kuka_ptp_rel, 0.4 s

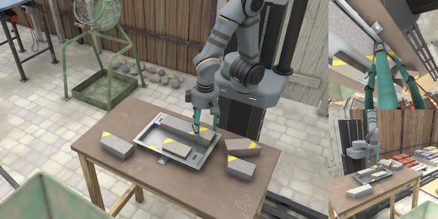R joints -27 55 5 146 -8 35 53, 379 -20 53, 0 1 -100, -100 2 0, 80. Torso joints 673. Camera 1208 308 853, -67 -41 -62, -51 86 -2

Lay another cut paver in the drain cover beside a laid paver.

PTP_REL {A1 -0.28, A2 0.25, A3 1.88, A4 0.55, A5 0.82, A6 -2.80, A7 0.68}
GRIP(71.0)
